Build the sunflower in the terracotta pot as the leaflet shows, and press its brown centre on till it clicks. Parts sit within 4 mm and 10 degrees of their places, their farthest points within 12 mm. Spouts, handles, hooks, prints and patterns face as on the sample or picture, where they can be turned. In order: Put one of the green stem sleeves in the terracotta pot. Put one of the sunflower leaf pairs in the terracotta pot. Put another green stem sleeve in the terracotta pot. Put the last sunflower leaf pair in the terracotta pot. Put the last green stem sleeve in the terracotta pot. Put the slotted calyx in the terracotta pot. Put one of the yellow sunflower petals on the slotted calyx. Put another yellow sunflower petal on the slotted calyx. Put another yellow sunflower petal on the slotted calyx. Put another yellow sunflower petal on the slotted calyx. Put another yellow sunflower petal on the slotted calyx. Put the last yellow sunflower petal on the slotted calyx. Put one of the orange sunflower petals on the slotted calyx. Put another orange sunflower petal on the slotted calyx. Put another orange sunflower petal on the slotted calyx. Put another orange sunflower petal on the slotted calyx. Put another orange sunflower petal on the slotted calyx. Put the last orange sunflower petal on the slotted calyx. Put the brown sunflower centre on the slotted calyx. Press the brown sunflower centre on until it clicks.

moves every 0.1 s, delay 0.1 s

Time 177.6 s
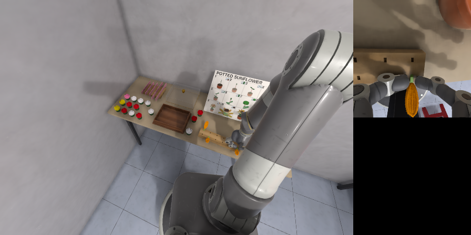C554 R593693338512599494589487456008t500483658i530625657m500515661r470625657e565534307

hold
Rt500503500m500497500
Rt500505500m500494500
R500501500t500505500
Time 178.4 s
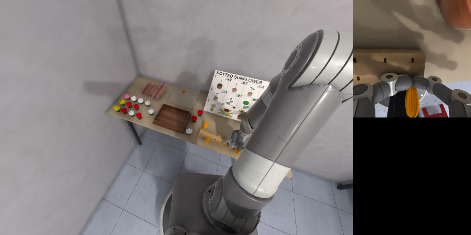C554 R593693338512599495589487456000t500488659i530625657m500510661r470625657e565534308

Ri500495504r500495505
R500501500t500501499i500494505r500494505
R500495500i500495504r500495504
R500486499i500494505
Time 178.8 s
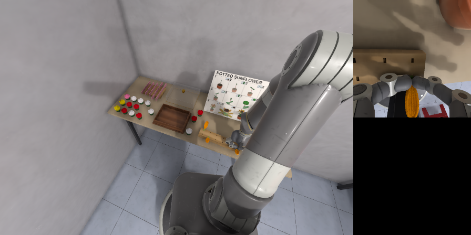C554 R593694338512599495589487456000t500487658i530620661m500510660r470619662e565534308

R501476496m500497499r500501499
R503470492r500502498
R508465484500500501500i500500499
R513462476500499502500i500502499
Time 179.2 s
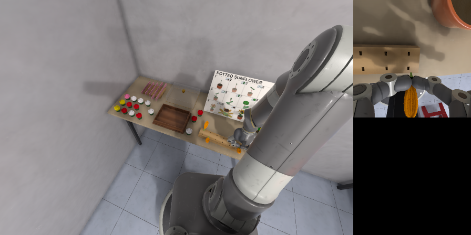C554 R594684337512599495589487456000t500487658i530614666m500509660r470613666e562529298

R518460474i500500499
R521459479500498501500i500496502
R525458490500498502500
R528457499500498502500
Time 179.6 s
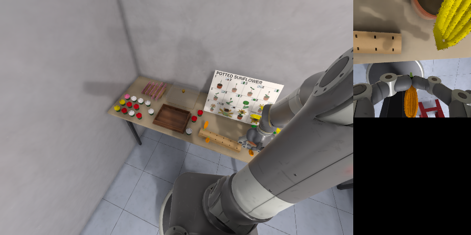C554 R600669328511599496590489458000t500487658i530614665m500509660r470611668e555523279

R530460511499498502500
R530465522499498502500
R531474531500498502500
R530482538
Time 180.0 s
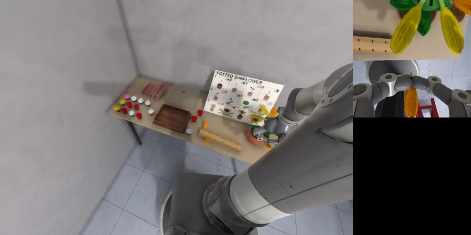C554 R612651329508600497591491461000t500487658i530611667m500509660r470611668e554522275

R528489541500499501500
R525495541500498501500
R519501533501498501500
R512506523
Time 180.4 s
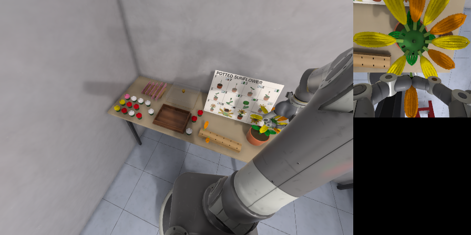C554 R625643348505600497593494463000t500487658i530611667m500509660r470611668e564526286

R505505512e510505507
R501502504
hold
hold
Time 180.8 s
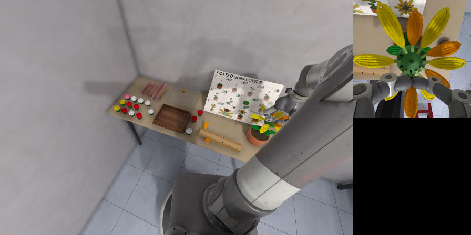C554 R629645354505600497593495464000t500487658i530611667m500509660r470611668e568528291

R499502500501500498500
R499504499502500496500
R499505499
R499504500
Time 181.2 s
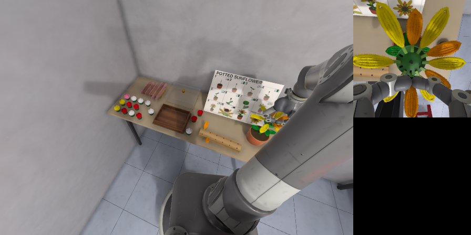C554 R628646354508600499593493464000t500487658i530611667m500509660r470611668e567528290

R500506500
R500506500
hold
R500501500
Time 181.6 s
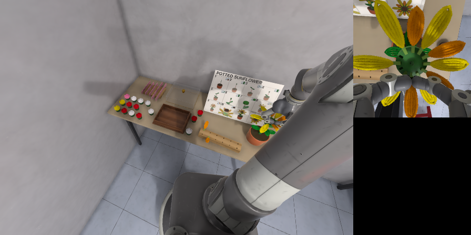C554 R628648354508600499593492464000t500487658i530611667m500509660r470611668e568528291

hold
hold
hold
R500502500
R500504500499499500500
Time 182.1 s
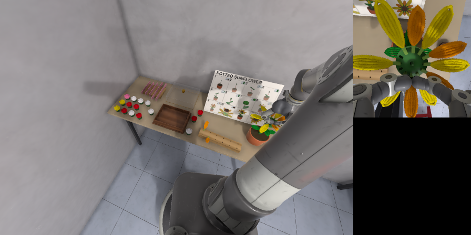C554 R628649354508600499593492464000t500487658i530611667m500509660r470611668e568528291

R500504500
hold
hold
hold
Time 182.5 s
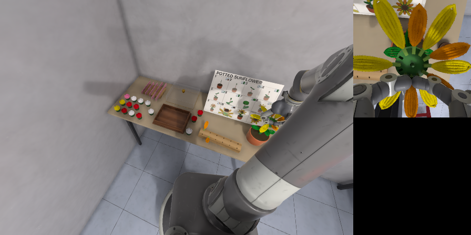C554 R628650354508600499593492465000t500487658i530611667m500509660r470611668e568528292

hold
hold
Ri500500501m500498499
Rt500501500m500499500r500502498
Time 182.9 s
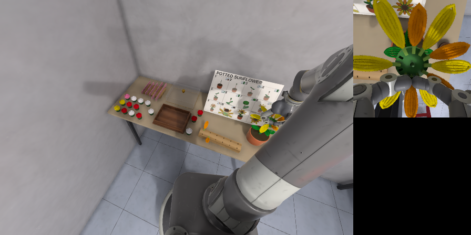C554 R628650354508600499593492465000t500487658i530611667m500509660r470611668e568528292

Rt500499500i500499500m500501500r500501500
Rt500498500i500499500m500502500
Rt500495500i500503497m500506500r500505496
Rt500496500i500506496r500506496
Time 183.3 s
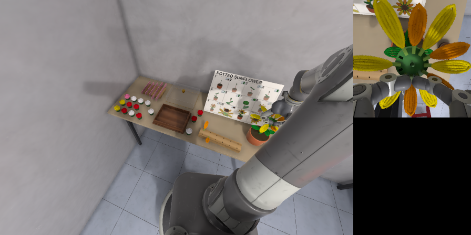C554 R628650354508600499593492465001t500486658i530610668m500510660r470611668e568528292

hold
Rt500499500
R500499500
R500492500
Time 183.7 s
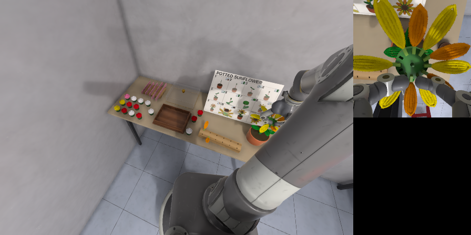C554 R628650354508600499593492465009t500483658i530615664m500515660r470616664e568528292

R499482500i500503498r500503498
R486477500i500506495r500505496
R470476500500501500500i500507495r500506495
R456481501i500506495r500505495
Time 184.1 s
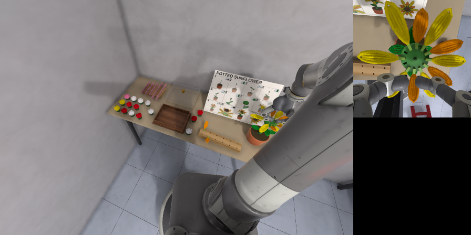C554 R624642354508600499593492464009t500483658i530619661m500515660r470620662e565527288

R449488503500501500500
R448496505499502500500i500501499r500503497
R448501507499502501500
R448508509500502501500
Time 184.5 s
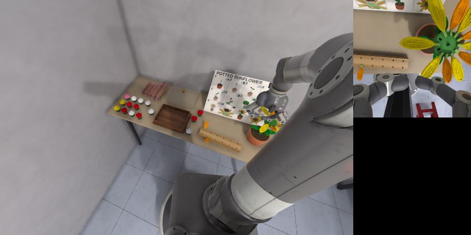C554 R605638355509600499592491462009t500483658i530621660m500515660r470620661e555523281

R450517509500502501500i500504497
R453525508r500505496
R457530506499501501500i500501499
R460534503i500501499r500503497
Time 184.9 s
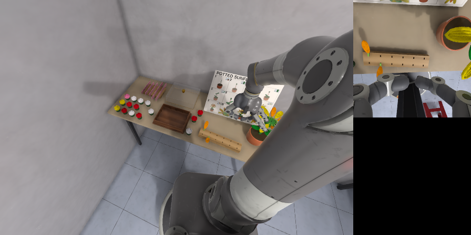C554 R581646359509600498591491460009t500483658i530624657m500515660r470623659e551523281

R462538502500501501500
R465541500500502501500
R467542498
R469542498501501500500
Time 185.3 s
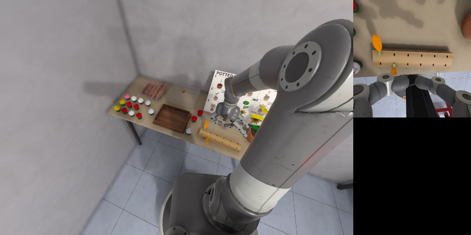C554 R566661359508600496590491458009t500483658i530625657m500515660r470625657e551525290

R472541498501501500500e503511530
R480535498501501501500e503512527
R488528498e501510521
R494516499
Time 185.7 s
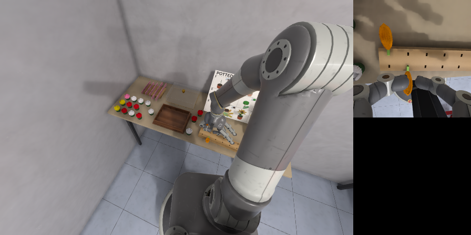C554 R554681358507600496590492456009t500483658i530625657m500515660r470625657e551530303

hold
R501500500500500500500
hold
R500500500
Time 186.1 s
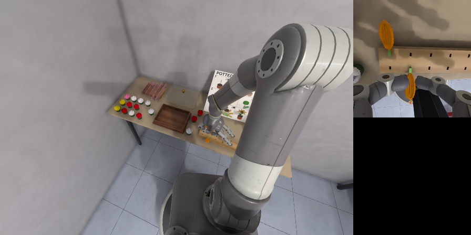C554 R553683358507600497590492456009t500483658i530625657m500515660r470625657e551531307

R500506500
R500514499500499500500
R500518499
R501517499500499500500
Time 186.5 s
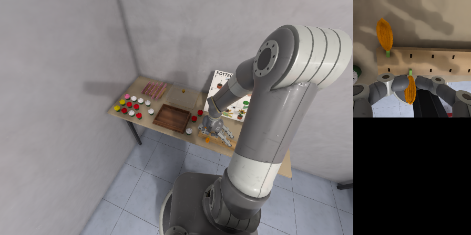C554 R553687358507600497590492457009t500483658i530625657m500515660r470625657e552533309

R501514499
R500510500
R500506500
R500502500
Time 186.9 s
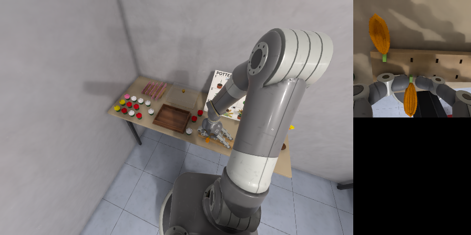C554 R553693358507600496590492458009t500483658i530625657m500515660r470625657e552536315

hold
hold
Rt500505500m500495499
R500500500
R500501500m500495500
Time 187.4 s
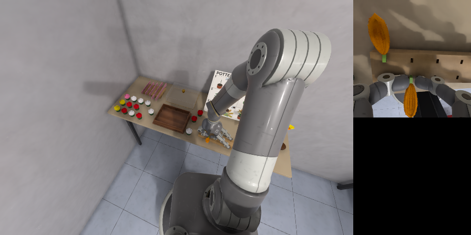C554 R553693358507600497590492458005t500484658i530625657m500513660r470625657e552536315

Rt500504500m500495500
Rt500501500
Rt500500499i500497502m500498499r500498502
R500501500i500493506m500499498r500493506
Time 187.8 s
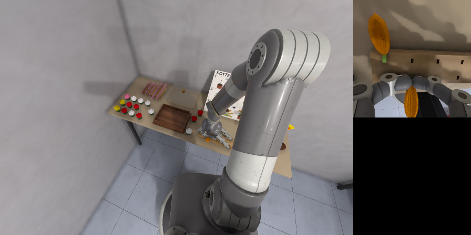C554 R553693358507600497590492458000t500487658i530625657m500509660r470625657e552536315

Rt500503498i500493506m500497498r500493506
R500501500t500503499i500494505r500493506
Ri500492506r500494505
R500498500m500497499
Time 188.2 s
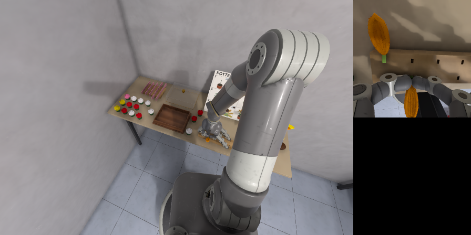C554 R553694358507600497590492458000t500487658i530617663m500509660r470617663e552537316

R500491500i500495503r500499501
R502481499r500501499
R508473496500504500500
R515468494500508501500
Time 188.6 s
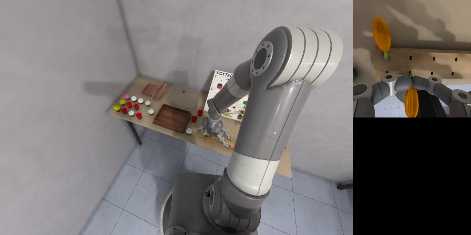C554 R554688357507600497590492457000t500487658i530611667m500509660r470615666e552534312

R524464492500513501500
R531462489500516501500
R535463488500518501500
R537465489499518501500
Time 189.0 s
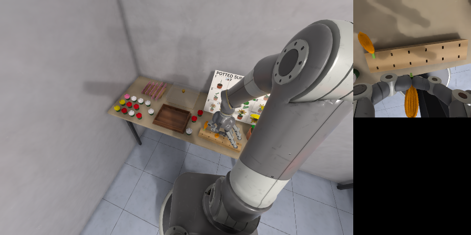C554 R565672353505600496579494439000t500487658i530611667m500509660r470612668e553527296

R539466491499518500500
R540466492500518500500
R541468493500517501500
R544470497499516501500
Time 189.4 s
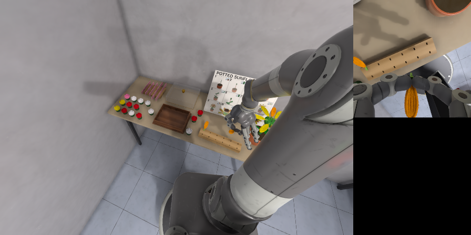C554 R580658350503600496562495422000t500487658i530611667m500509660r470612668e552523284

R546473502499515500500
R546476506500514500500
R548481510500513500500
R549487513500513500500
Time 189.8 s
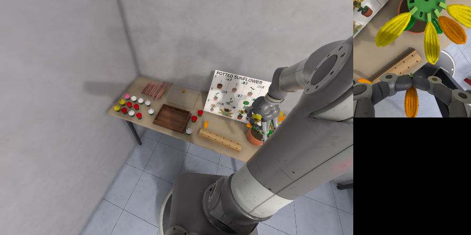C554 R602645351500600495540496408000t500487658i530611667m500509660r470612668e555523283

R548493516500514500500e524510520
R542499515500514499500
R530506511500511499500
R517510508501507500500
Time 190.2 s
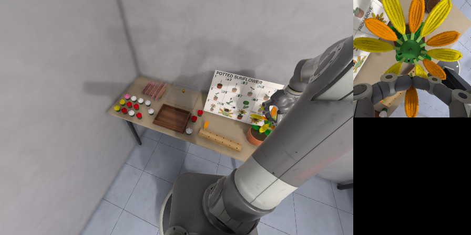C554 R622643357499600495520495402000t500487658i530611667m500509660r470612668e565528292

R507506503
R502502500
hold
R499500500500500499500
